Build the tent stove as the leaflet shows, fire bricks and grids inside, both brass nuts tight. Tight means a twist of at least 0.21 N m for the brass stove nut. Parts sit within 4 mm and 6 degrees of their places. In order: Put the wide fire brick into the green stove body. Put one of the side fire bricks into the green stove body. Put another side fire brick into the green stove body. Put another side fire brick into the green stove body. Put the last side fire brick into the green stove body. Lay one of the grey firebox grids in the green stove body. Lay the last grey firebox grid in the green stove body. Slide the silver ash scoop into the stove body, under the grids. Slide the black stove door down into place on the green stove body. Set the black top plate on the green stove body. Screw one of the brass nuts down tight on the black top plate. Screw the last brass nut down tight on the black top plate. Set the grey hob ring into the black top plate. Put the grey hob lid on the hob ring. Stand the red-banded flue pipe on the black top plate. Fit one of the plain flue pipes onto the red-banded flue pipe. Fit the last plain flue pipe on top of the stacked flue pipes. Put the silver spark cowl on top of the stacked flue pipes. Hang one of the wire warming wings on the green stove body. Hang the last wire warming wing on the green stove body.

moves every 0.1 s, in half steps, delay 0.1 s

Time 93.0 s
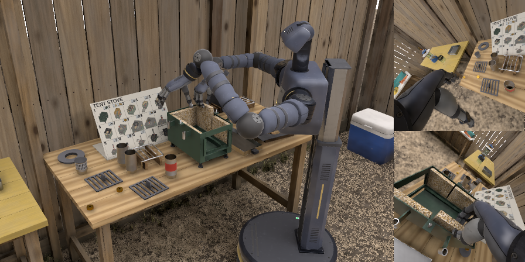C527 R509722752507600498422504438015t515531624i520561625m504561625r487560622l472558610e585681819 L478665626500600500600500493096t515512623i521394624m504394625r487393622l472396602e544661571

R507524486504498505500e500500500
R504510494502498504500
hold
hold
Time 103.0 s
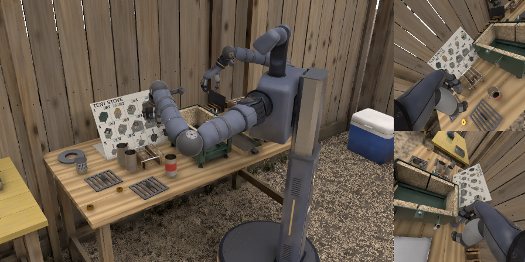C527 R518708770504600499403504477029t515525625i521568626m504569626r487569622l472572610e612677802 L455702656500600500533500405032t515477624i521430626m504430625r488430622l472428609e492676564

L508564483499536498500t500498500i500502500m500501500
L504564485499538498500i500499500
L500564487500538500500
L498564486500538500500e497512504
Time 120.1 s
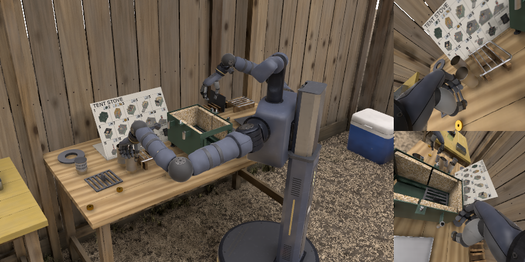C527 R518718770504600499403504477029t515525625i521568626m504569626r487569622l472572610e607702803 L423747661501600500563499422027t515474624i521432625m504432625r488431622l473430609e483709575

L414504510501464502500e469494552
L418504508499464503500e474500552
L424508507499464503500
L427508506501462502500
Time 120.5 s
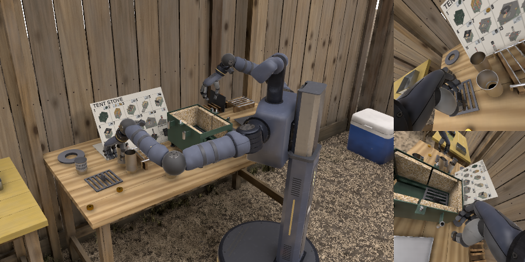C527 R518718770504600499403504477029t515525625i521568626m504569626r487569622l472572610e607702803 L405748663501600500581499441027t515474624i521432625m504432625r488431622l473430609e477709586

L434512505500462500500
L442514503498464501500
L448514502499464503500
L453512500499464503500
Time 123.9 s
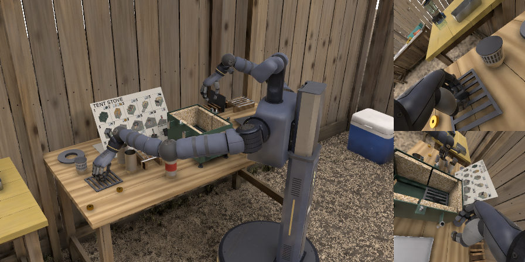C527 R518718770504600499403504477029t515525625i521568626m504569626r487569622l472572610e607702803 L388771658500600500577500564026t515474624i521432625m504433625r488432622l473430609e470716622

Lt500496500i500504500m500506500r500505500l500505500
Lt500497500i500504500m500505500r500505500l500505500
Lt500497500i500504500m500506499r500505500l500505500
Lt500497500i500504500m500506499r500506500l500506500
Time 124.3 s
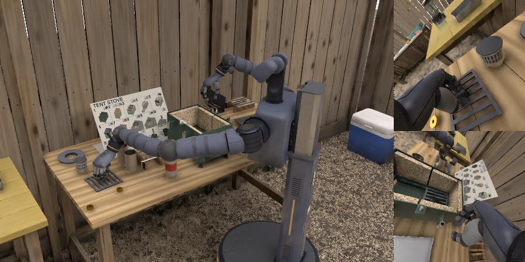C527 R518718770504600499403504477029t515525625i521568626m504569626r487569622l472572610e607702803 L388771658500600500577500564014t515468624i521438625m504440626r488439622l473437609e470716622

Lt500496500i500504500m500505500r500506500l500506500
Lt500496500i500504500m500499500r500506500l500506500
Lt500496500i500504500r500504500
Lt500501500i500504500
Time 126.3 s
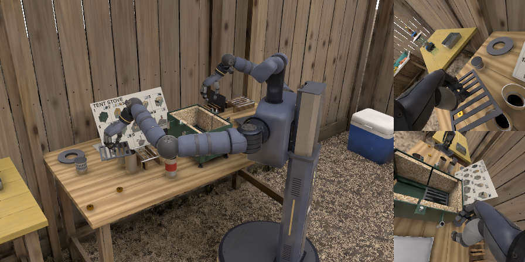C527 R517718770504600499403504477029t515525625i521568626m504569626r487569622l472572610e607702803 L405734665500600500597501525002t516460624i523444626m503443626r488450622l472448610e470702605

L552472522502538499500e507490468
L552472522500538500500e506494475
L553472523499538498500e506496480
L553474523499538498500e508490479
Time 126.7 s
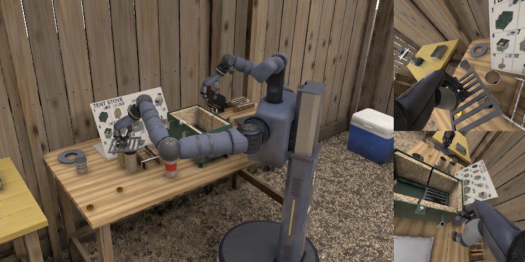C527 R517718770504600499403504477029t515525625i521568626m504569626r487569622l472572610e607702803 L416729670499600500600500497002t516460624i523444626m503443626r488450622l472448610e472701598

L551472524502538499500
L552472522502536499500t504468483i497521490m502514493
L552470522500538500500
L552472522500538500500
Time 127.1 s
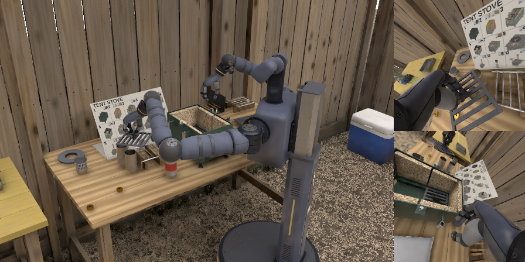C527 R517718770504600499403504477029t515525625i521568626m504569626r487569622l472572610e607702803 L427724676500600500595500469001t515460623i519443625m502444625r488450622l472448610e473700594

L551472523502538499500
L553474523500538500500t502468483m502509495
L553474523500538500500
L553472523502538499500
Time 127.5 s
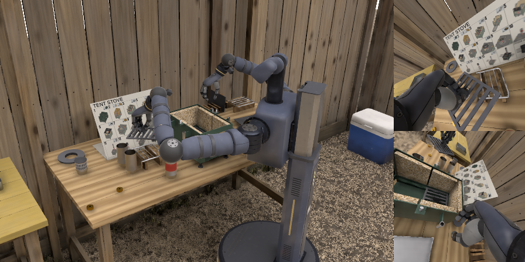C527 R517718770504600499403504477029t515525625i521568626m504569626r487569622l472572610e607702803 L438719681500600500582500443000t517460623i516443625m503447624r488450622l472448610e474699593

L552472522502538499500
L552472522500538500500t500469483i504523489
L553472523500538500500
L553472523500538500500t499469483
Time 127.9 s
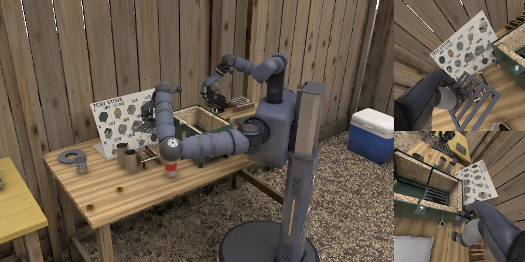C527 R517718770504600499403504477029t515525625i521568626m504569626r487569622l472572610e607702803 L449713686500600500563501422000t517460623i517442625m503447625r488450622l472448610e474698593

L552472522500536500500e496490511
L552474522500536500500e495488518
L552478522499538498500t499469484m501511494e495490518
L552482522499538498500
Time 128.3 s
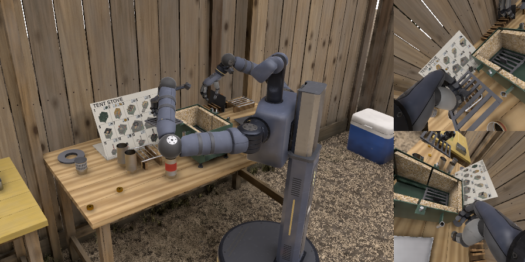C527 R518718770504600499403504477029t515525625i521568626m504569626r487569622l472572610e607702803 L461708691500600500539500408001t517460623i519443626m503446625r488450622l472448610e473696596

L551486523502538499500
L548492522502536499500
L530496512500522500500t498469484
L511496504
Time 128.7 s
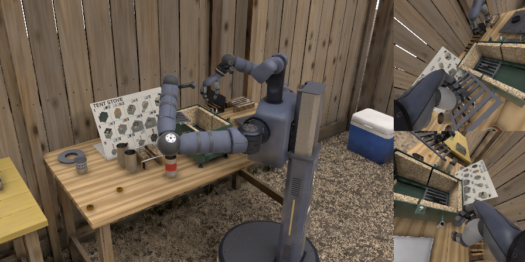C527 R518718770504600499403504477029t515525625i521568626m504569626r487569622l472572610e607702803 L471706696500600501513501401001t516460623i519443625m503445625r488450622l472448610e472696601

hold
hold
hold
L524498509500516500500
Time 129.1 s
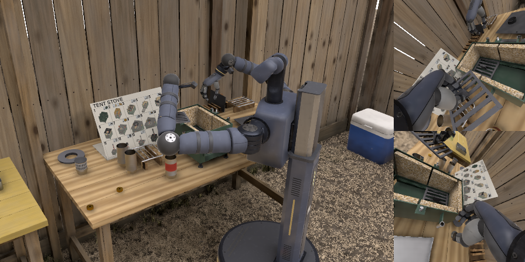C527 R517718770504600499403504477029t515525625i521568626m504569626r487569622l472572610e607702803 L471706696500600500512500401001t515460624i519443625m503445625r488450622l472448610e471696602

L544498519500532500500
L553498523500538500500
L553498523500538500500
L554500521500538500500
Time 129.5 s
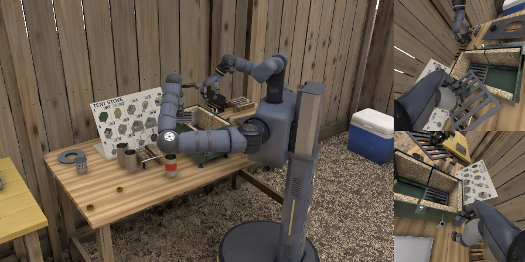C527 R518718770504600499403504477029t515525625i521568626m504569626r487569622l472572610e607702803 L480707700500600500490500401001t515460624i519443625m503445625r488450622l472448610e470697606

L552500522502538499500
L552502522501538497500
L552502522500538500500t498469484i501522490m502513493
L552504522500538500500
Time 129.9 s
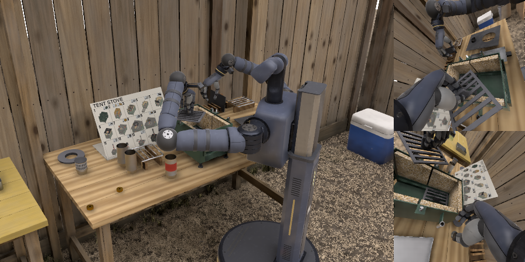C527 R518718770504600499403504477029t515525625i521568626m504569626r487569622l472572610e607702803 L491708704501600500462501408001t515460624i519443625m503445625r488450622l472448610e469699614

L552508522500538500500e499506545
L551512523500536500500i500520491e501504544
L551514523500536500500e502508546
L550516521501536497500e503512547
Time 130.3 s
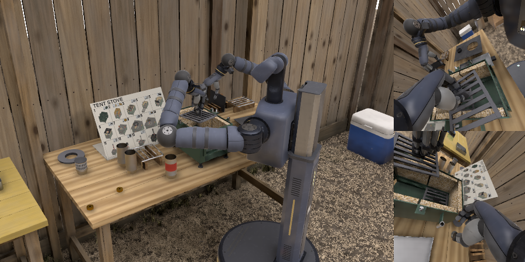C527 R518718770504600499403504477029t515525625i521568626m504569626r487569622l472572610e607702803 L502710709500600500438501422002t512461623i517444625m503443626r488450622l472448610e469700624

L546518518501532497500t502469484i503522490m502515492
L535514514500526500500
L525508510500518500500
Li499517492m499516491
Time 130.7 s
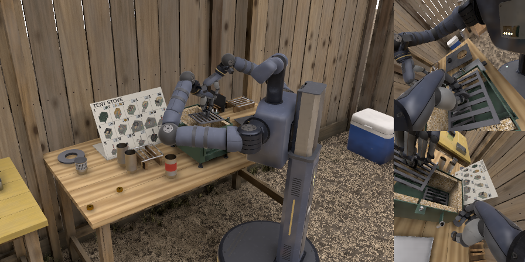C527 R518718770504600499403504477029t515525625i521568626m504569626r487569622l472572610e606702803 L511714713501600500422501438002t512461624i521446625m506442626r487449622l472448610e470703633

L504500500500502500500t504468484i498514493
hold
Lt506469485i500517492
Li501520491
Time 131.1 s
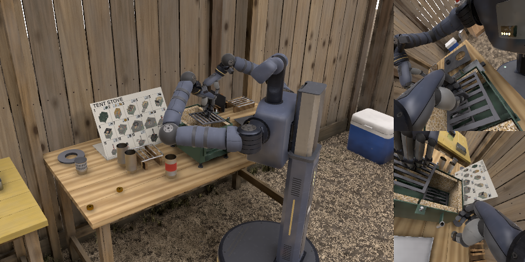C527 R517718770504600499403504477029t515525625i521568626m504569626r487569622l472572610e606702803 L512715714502600500420501439002t510460623i519444625m501443626r488450622l472448610e470704635

L501504497501492502500t506469484i500519491r500499500
L502514495501484502500
L504528494501482502500i503521490
L504538494502484499500
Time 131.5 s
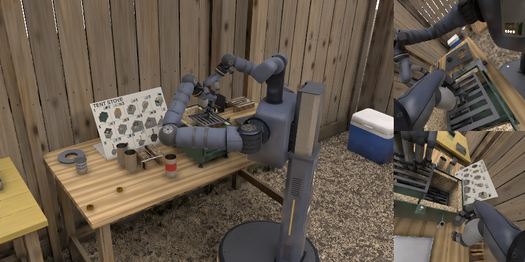C527 R518718770504600499403504477029t515525625i521568626m504569626r487569622l472572610e606702803 L512717713501600500425501434002t510461623i516445625m501443625r488450621l472448610e470704633

L503554496
L501568497t506468484i498516492
L502578495
L503580492
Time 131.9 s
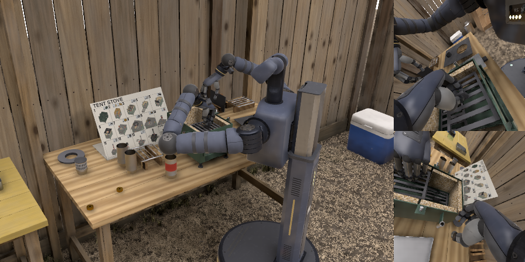C527 R518718770504600499403504477029t515525625i521568626m504569626r487569622l472572610e606702803 L513731713501600501429502430002t511461623i519445625m501443625r488449622l472448610e470711629

L503568492t508468484i502520491
L501552493e505522482
L501542497
L502538499
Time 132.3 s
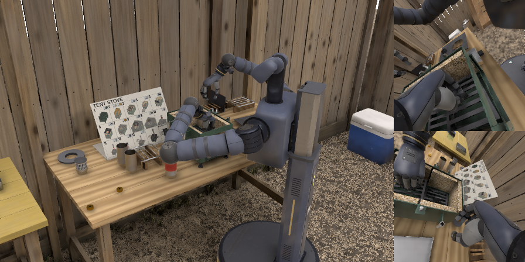C527 R518718770504600499403504477029t515525625i521568626m504569626r487569622l472572610e607702803 L513745711501600501429501430002t511461623i517445625m501443625r487449622l472448610e471720624

L503526501
L506512504
L505506502503500496500
L501508497507498492500
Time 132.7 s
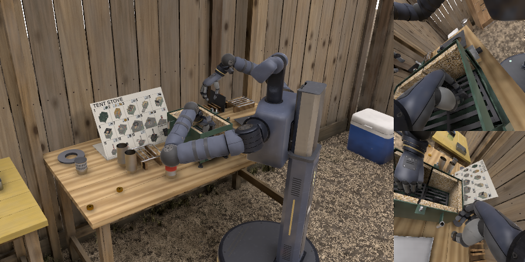C527 R517718770504600499403504477029t515525625i521568626m504569626r487569622l472572610e607702803 L513751712501600501429502430002t511462624i517446625m501444625r487449622l472448610e472723623

L499508494506498490500t510467483i502518492m504516491r499499500
L500506496506500493500
L502502499505500496500i501516493
L499500498t507467483i497513494r501501500
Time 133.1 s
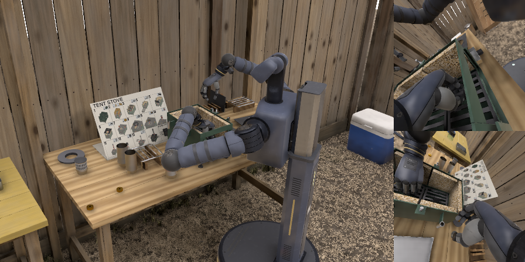C527 R518718770504600499403504477029t515525625i521568626m504569626r487569622l472572610e607702803 L514752711507600506429509430002t513462624i523446625m504443626r487448622l472448610e473727620

Lt507467483i496512494
hold
L500502500t506475489i499511495m501513493
Lt502491498i500504499m500505498
Lt500501500i501500500m500499500r500499500l500499500
Lt500502500i501498500m500498500r500497500l500497500
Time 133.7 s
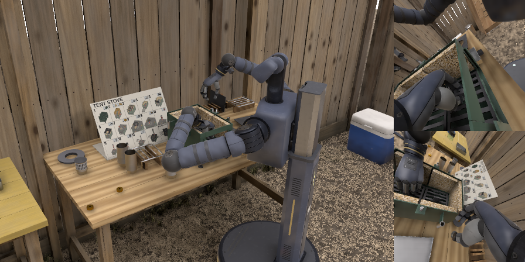C527 R518718770504600499403504477029t515525625i521568626m504569626r487569622l472572610e607702803 L514752711508600506429510430003t512462624i521445625m504442626r488449622l472448610e473727619

Lt501503500i500497500m500497500r500495500l500496500
Lt501504500i500496500m500496500r500495500l500495500
Lt502508500i500493500m500494499r500489500l500489500
Lt502506500m500497499r500491500
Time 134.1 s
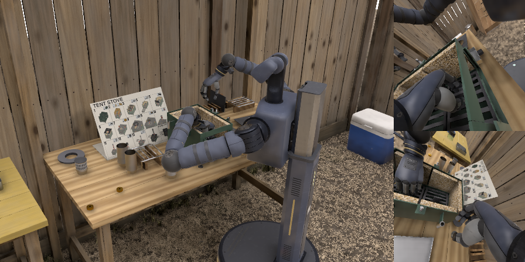C527 R518718770504600499403504477029t515525625i521568626m504569626r487569622l472572610e607702803 L514753711508600506429510430011t512466624i522441625m504438626r488443622l472443609e473727619

hold
Lt501501500i499499500l500497500
hold
hold
L500494500
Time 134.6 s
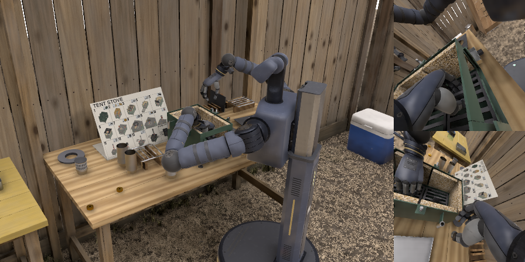C527 R518718770504600499403504477029t515525625i521568626m504569626r487569622l472572610e607702803 L514753711508600506430510430020t514471624i521436625m504436625r488435622l472434610e473727619

L500478500
L500456500t501500500
L500430500
L500412500
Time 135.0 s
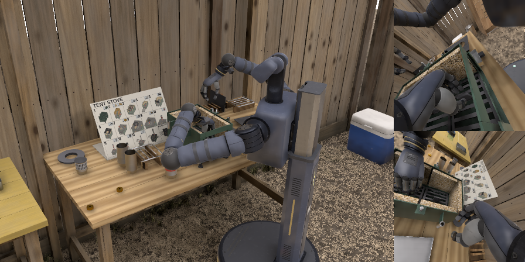C527 R518718770504600499403504477029t515525625i521568626m504569626r487569622l472572610e607702803 L513746711508600506430510430020t515471624i521436625m504436625r488435622l472433610e472725620

L500400500
L502398499e490436525
L502402499
L500412500
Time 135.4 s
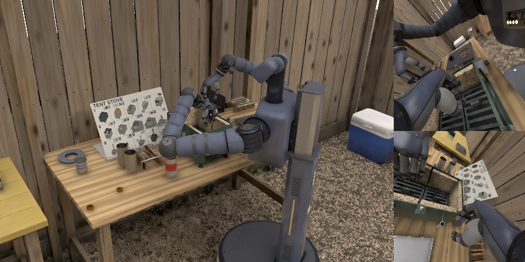C527 R518718770504600499403504477029t515525625i521568626m504569626r487569622l472572610e607702803 L514725711507600506429510430020t515471624i521436625m504436625r488435622l472433610e470714624

L500432500
L500454500
L500476500
hold
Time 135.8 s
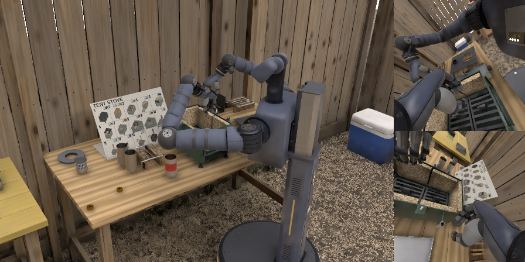C527 R518718770504600499403504477029t515525625i521568626m504569626r487569622l472572610e607702803 L514712711508600506429510430020t515471624i521436625m504436625r488435622l472433610e469705628

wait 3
L500500500
hold
hold
B500500504
B500500518
L499502498 B500500537
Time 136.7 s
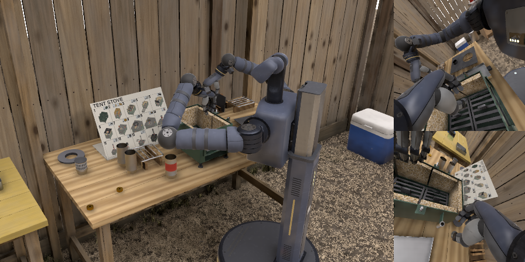C527 R517718770504600499403504477029t515525625i521568626m504569626r487569622l472572610e606702803 L513711711508600506430510430020t515471624i521436625m504436625r488435622l472433610e469705628

B500500553
R496500495 L496500495 B500500560
B500500559
B500500550
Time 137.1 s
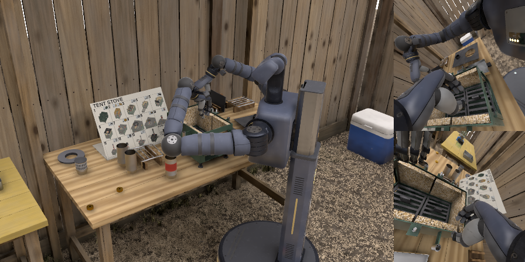C527 R503718758504600499407504463029t515525625i521568626m504569626r487569622l472572610e586702803 L507712699507600507440510420020t515471624i521436625m504436625r488435622l472433610e475705611

R503498501 L503500501 B500500535
B500500516
R504500503 L502500504 B496500504
B489500502
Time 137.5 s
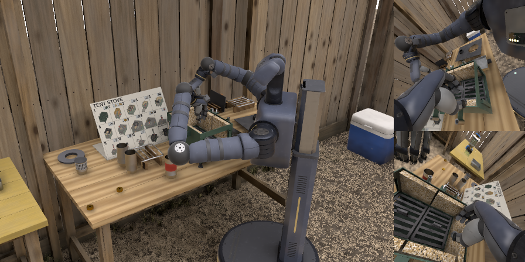C527 R493718747505600500412504453029t515525625i521568626m504569626r487569622l472572610e570702801 L504712689506599508450510414020t515471624i521436625m504436625r488435622l472433610e482705598

B481500507
B473500512
B465499516
R502498499 B457499519
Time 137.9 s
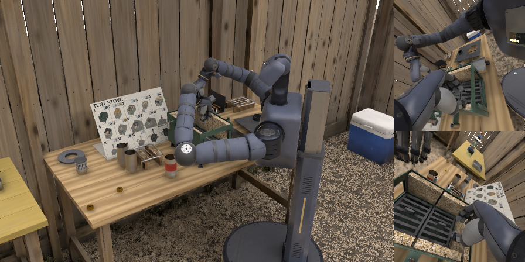C527 R499719744505600500413504452029t515525625i521568626m504569626r487569622l472572610e576702799 L510712686506600508451510413020t515471624i521436625m504436625r488435622l472433610e490705594

B451499521
L504498498 B445499522
R502498499 B440499526
B436498528
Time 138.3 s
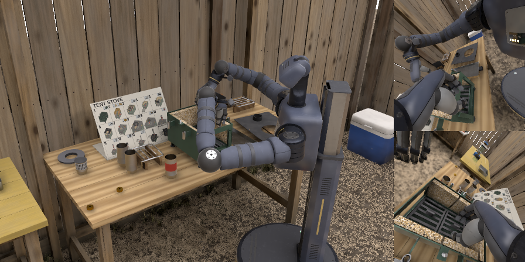C527 R514718733505600500416504446029t515525625i521568626m504569626r487569622l472572610e587702793 L529712676505600508457510410020t515471624i521436625m504436625r488435622l472433610e515705583

B433498529
B431498529
B429498529
B429498530
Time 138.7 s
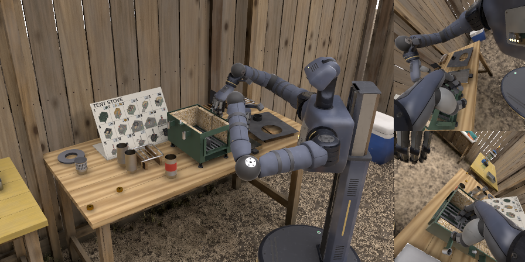C527 R536718720505600501421504439029t515525625i521568626m504569626r487569622l472572610e604702786 L556712664504599509464510407020t515471624i521436625m504436625r488435622l472433610e550705571

L502500499 B430498529
B431498529
B434498528
R500500500 B438498526
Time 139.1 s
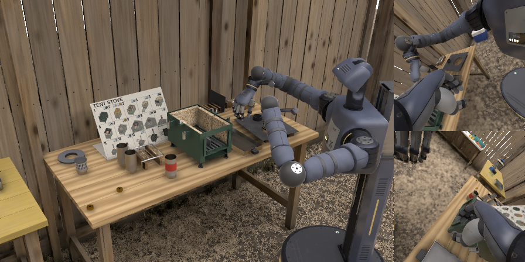C527 R561718708504600501427504432029t515525625i521568626m504569626r487569622l472572610e623702780 L587712654504600509473510404020t515471624i521436625m504436625r488435622l472433610e589705561

B442498524
B447499522
L498500501 B454499519
B461499516
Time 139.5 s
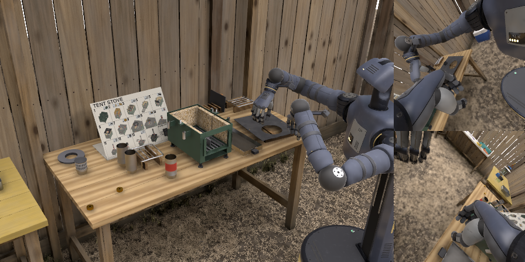C527 R583718700504600501432504427029t515525625i521568626m504569626r487569622l472572610e638702777 L612711649503600510481510402020t515471624i521436625m504436625r488435622l472433610e621705555

R498502501 B468499514
B476499509
B484500506
B492500502
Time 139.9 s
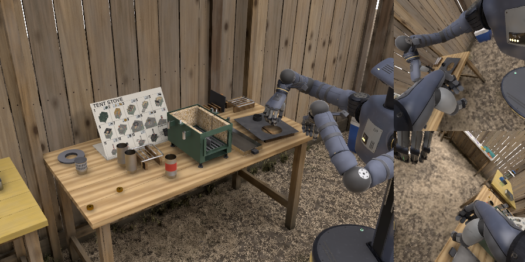C527 R596718696504600501435504424029t515525625i521568626m504569626r487569622l472572610e647702775 L627711646502600510485510402020t515471624i521436625m504436625r488435622l472433610e640705553

hold
hold
hold
hold
